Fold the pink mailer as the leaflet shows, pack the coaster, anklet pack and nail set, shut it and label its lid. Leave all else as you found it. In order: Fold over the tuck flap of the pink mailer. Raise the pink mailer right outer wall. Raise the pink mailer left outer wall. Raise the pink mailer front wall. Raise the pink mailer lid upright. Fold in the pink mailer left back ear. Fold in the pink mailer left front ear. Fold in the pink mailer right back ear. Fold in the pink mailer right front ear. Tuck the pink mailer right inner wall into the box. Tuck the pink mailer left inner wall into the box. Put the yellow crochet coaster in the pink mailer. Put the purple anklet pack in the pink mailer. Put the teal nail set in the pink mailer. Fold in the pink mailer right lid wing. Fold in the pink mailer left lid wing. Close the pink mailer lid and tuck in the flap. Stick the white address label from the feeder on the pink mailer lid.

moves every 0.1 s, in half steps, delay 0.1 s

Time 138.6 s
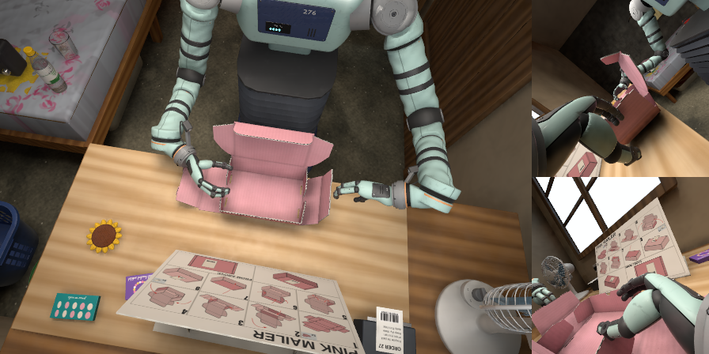C567 R481693328597520491493489401052t517508605i517573606m504573605e447708425 L559688315460592506591540486049t513492604i517430605m503431605e618682371

Rt492496499m498500500 L482498504501500507500
Rt491495499 L468500505502500512500
Rt491495499 L462500507503502513500
Rt490495499 L459498507503502513500e467522501
Rt490494499 L459496507502500512500
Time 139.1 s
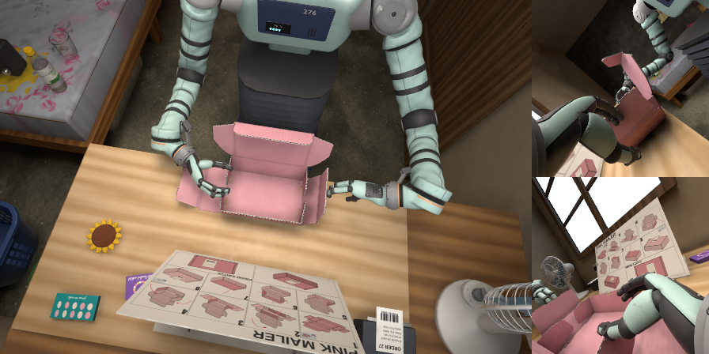C567 R481693327597520491493489401052t516508605i517573606m504572605e447708425 L552688316452588508587548487049t513492604i517430605m503431605e612686371

Rt489494499 L461496506500500510500
Rt489493498m498501499 L464498506500500510500
Rt489493498 L465500507500500510500
Rt488493498 L468504508502500509500
L469506506502498509500i501500500
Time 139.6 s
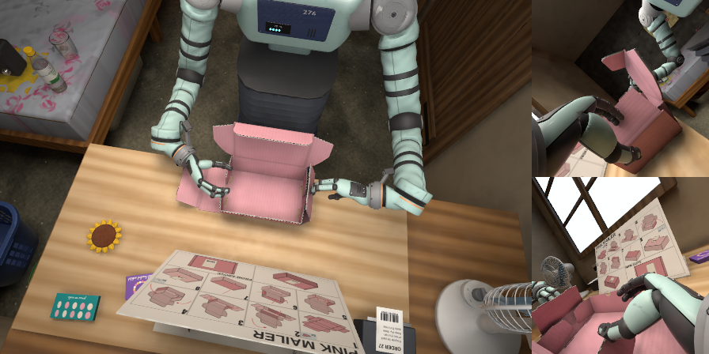C567 R481693327598520491493489401052t515508604i517573606m503572605e447708425 L542688317445583508582556487049t513492604i517431605m503431605e607690372

L468506505500500510500
Rt487492499m499502501 L468506505501500507500
Rt487492498 L470510504500500500500t500499500
Rt487492498 L474510503498500494500i500499501
Rt491494499i500501500m500501500 L486504501
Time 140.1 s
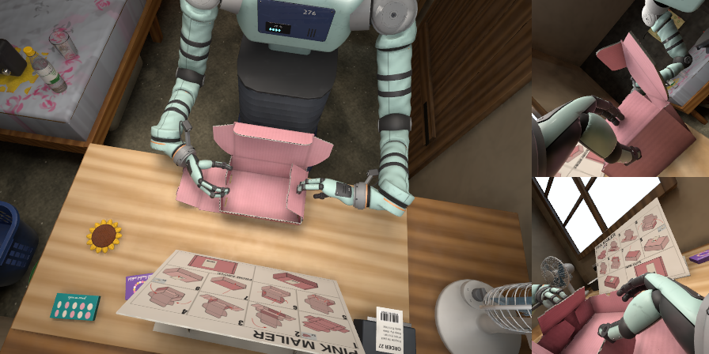C567 R481693327598520491493489401053t514507605i517573606m503573605e446708424 L534691318440579509578561488048t513492604i518431605m503431605e600693373

Rt497501500i500498500m500498500 L494500502500500497500
Rt498506500i500496500m500497500
Rt498506500i500495500
Rt498503500 Li500500499
Rt498503500i500496500m499496500
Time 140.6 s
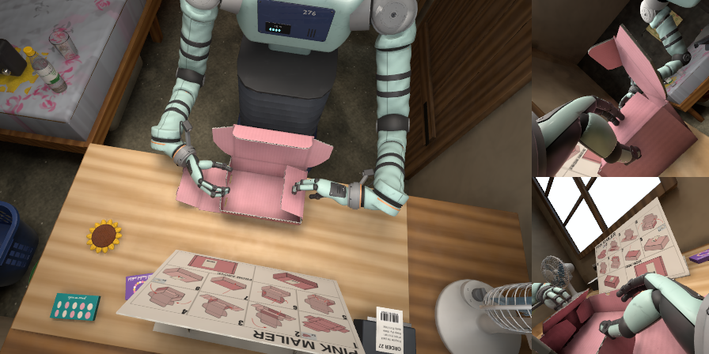C567 R481693328597521491493489401044t515513605i517569606m504570605e447709425 L532692318442581509580559488048t513491604i518430606m503431605e600693373

R500504500t498506499i500495499m499494499
Rt498506499i500495499
R500506503t498506499i500495499m499496499 Lm500499501
R500506503500500500500t499501500i500498500m499499500e509502498
R498508501t499498500e510502497
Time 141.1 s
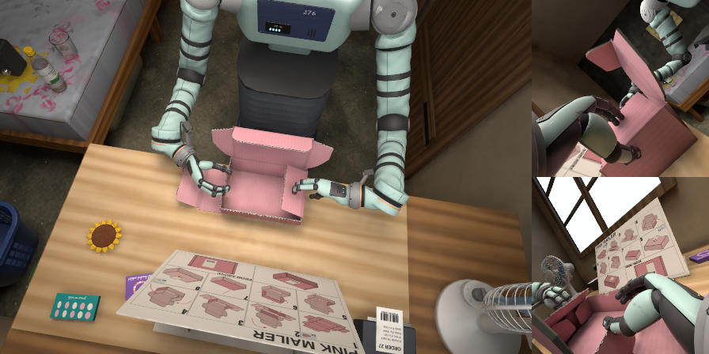C567 R481694328597520491493488401032t514519604i517563605m504564604e447709425 L532692318442581509580559488048t513491604i518431605m503431605e600693373

R500508500500500500500t498496501i500501501m499501501
R500508500m499502501 Lm500498500
R498510501t497495500i500502500e490498500
Re488496502
Rt496494500
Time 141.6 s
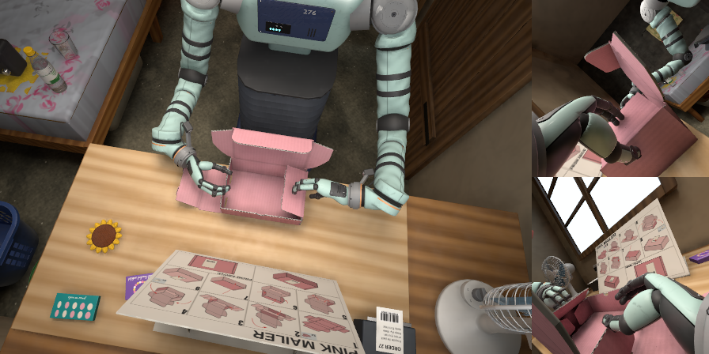C567 R481695328597520490493487401030t517520604i517563605m505563605e448709425 L532692318442581509580559488048t513491604i518430605m503431605e600693373

hold
R501508502
hold
R500510500500500500500
R498512501498500501500 Lm501499501
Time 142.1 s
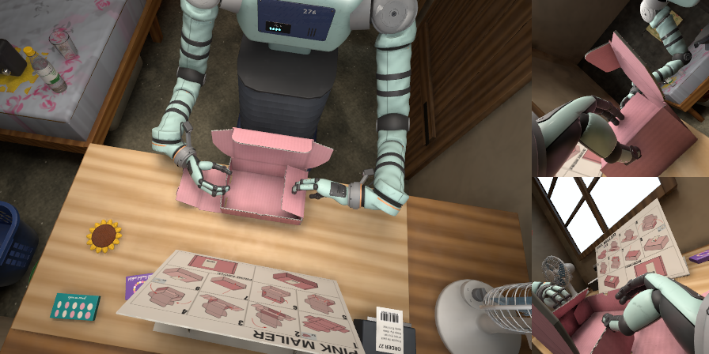C567 R481695328597520490493487401031t518520604i517564605m506563605e447709425 L532692318442581509580559488048t513491604i518430605m503430605e599693373

R496514501498498501500i500501500
R497514500497498500500
R498514501
hold
hold
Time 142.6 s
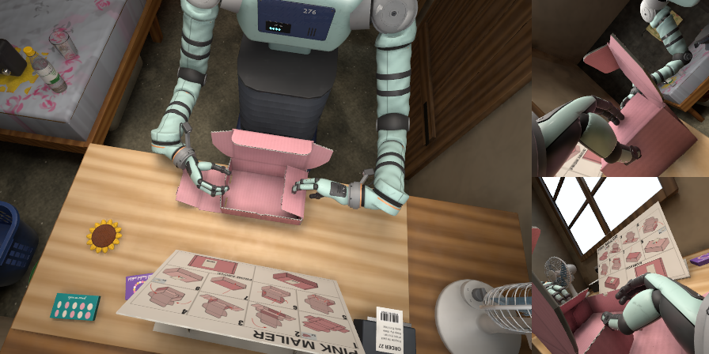C567 R480695328597520490494483402029t520522603i517565605m506562605e448709425 L532692319442581509580559488048t513491604i518430605m504430606e599693373

hold
L490504500497500487500m499500500
L483510501494498474500e493492485
R500512500503500500500 L481514502495498468500e493488482
L482516504495500465500e497484480
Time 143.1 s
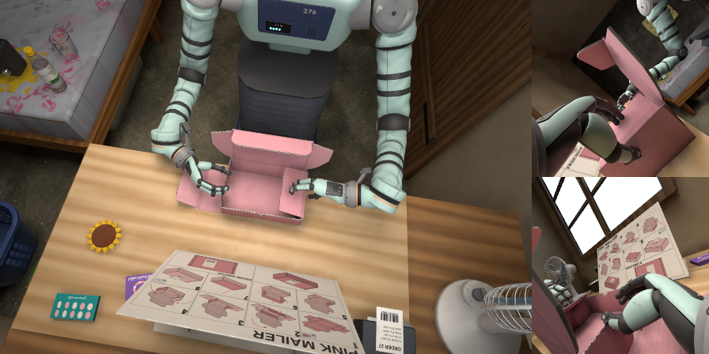C567 R480695328597520490494483402029t520522603i517565605m506562605e448709425 L530693319450586507585551487048t513491604i518430605m504430605e599692371

L486518501494500464500
L486520501494500464500
L488522502495500465500m500501500
L490522500495500465500
L493520501495500468500
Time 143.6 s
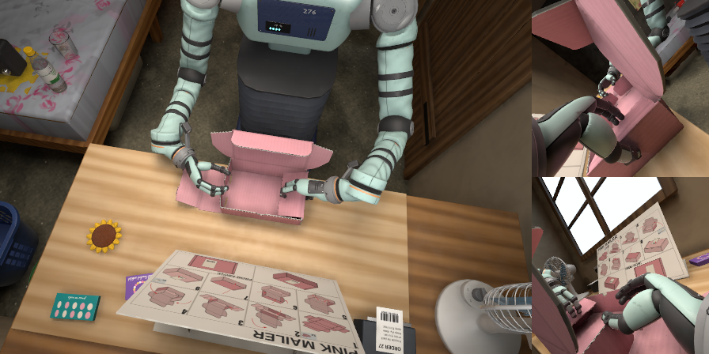C567 R480695328597520490493483402029t520522603i517565605m506562605e448709425 L527699319481598502597520485049t513491604i518430605m503429605e598687365

L493514501496500473500i500500501
L496508501498500484500t499499500
Lm501501500
hold
Lt500498500i499501500
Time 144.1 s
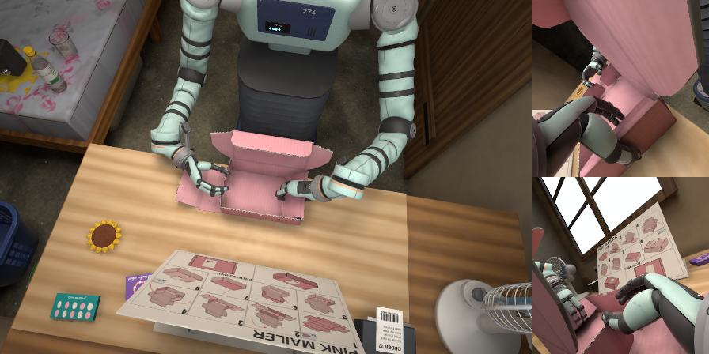C567 R480695328597520490493483402028t520522603i517565605m506562605e448709425 L527703319500600499599500485050t512492604i518430606m504430605e597683362

L500498500500500500500t500494500i499503500m500502500
L502500499500500497500t501492500i500504500m500503500
L504502499
L504500499499500496500t500491499i500505499m500503499
L506500498499500496500t500491499i500506499m500504499
L507500499t500490499i500507499m500505499
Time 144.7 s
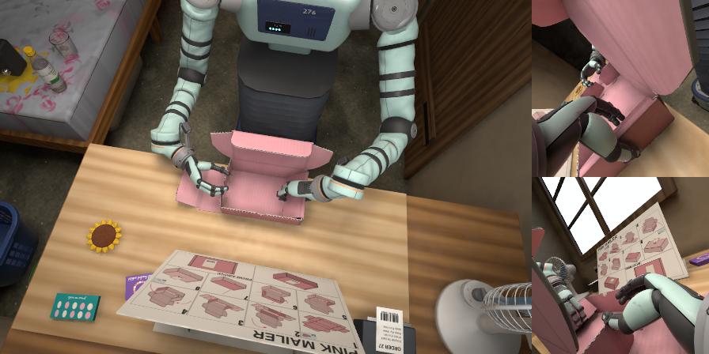C567 R480695328597520490493483402028t519523603i517565605m506562605e448709425 L528703319503600499599497485043t513488604i518433605m504432605e597683361

L507500499t500489499i500507499m500506499
L506498498500500503500t500489498i500508499m500506499
L507498499501500507500t501489498i500509499m500506499
L507498499503500510500t500488498i500509499m500506500
L507498499503500513500t501488498i500509499m500506500e500514513
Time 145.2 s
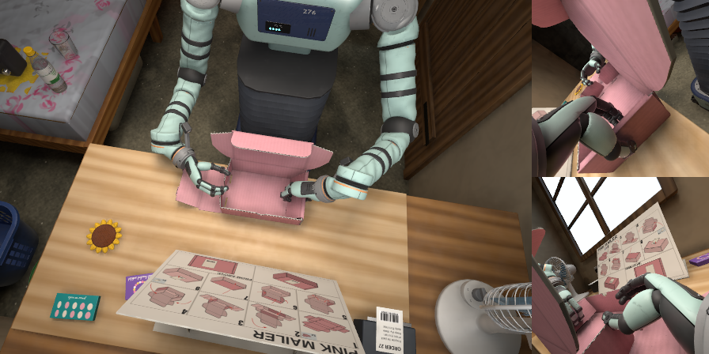C567 R480695328597520490493483402028t519523603i517565605m506562605e448709425 L530703319501600499599499485030t513481604i518438605m504438604e598683362

L507498499502500516500t501487497i500509498m500506499
L507498499502500516500t501486497i499509498m500506499
L509500498504500518500t501486496i499509498m500506499
L507500499504500518500t501486496i499509498m500505499
L504502499502500516500t501485495i500510497m500506498
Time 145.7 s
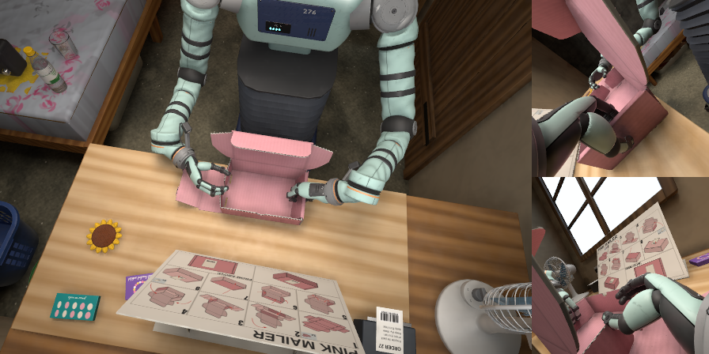C567 R480695328597520490493483402028t519523603i517565605m506562605e448709425 L531703318486599502598514485016t513474603i517445604m504445604e600687366

L503500498501500514500t502485495i500512496m500507498
L502500499t502484495i500513496m500508498
Lt502483494i499514495m500509497
Lt502482494i499515495m500510497
Lt502481493i499515495
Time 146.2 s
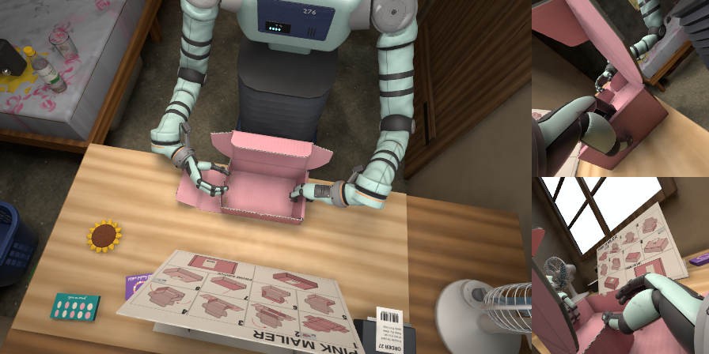C567 R480695328597520490493483402028t519523603i517565605m506562605e448709425 L532703318476597503596524486014t513472603i518446605m504445605e600689369

Lt502480492i500515494m500510496
Lt502479491i500515494
Lt503477490i499516494m501510496
hold
L498500501501500504500t503476489i499515494
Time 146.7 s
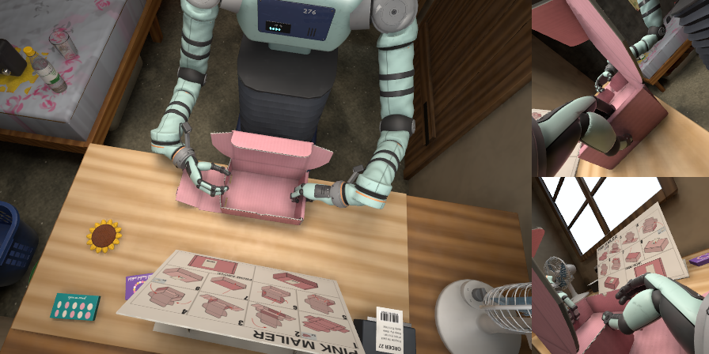C567 R480695328597520490493483402028t519523603i517565605m506562605e448709425 L532703318477597503596524486009t513470603i518449604m503449604e600689368

L497498500502500509500t503476489i500513495m500507498
L497498500503500513500
L497498500501500514500
L497500500501500514500
L497500500503500513500
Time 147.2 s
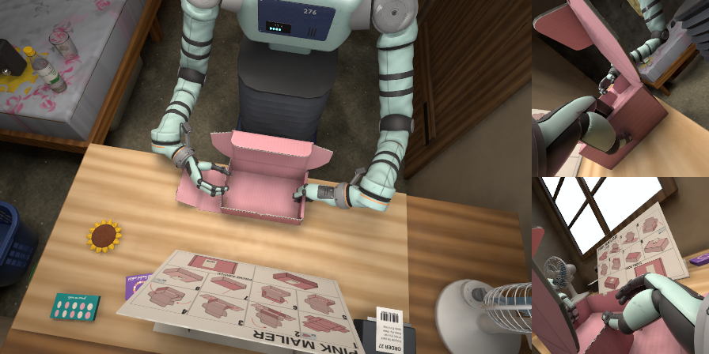C567 R480695328597520490493483402028t519523603i517565605m506562605e448709425 L533703318467594504593533486004t513468603i516452604m504451604e600691371

L496500501503500510500i500514493m500508495
hold
L496498501500500503500
hold
hold
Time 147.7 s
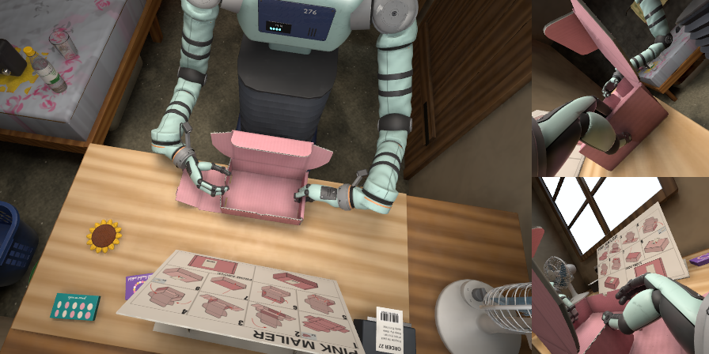C567 R480695328597520490493483402028t520523603i517565605m506562605e448709425 L533703318462592505591538486004t512468602i515452604m504451604e600692372

hold
L490498500497500474500t503475487i502516492
L486498501493500449500t503474486i502517492m500509495e497466461
L487498500492500455500e493470465
L490500500496500470500t503473486i500515493
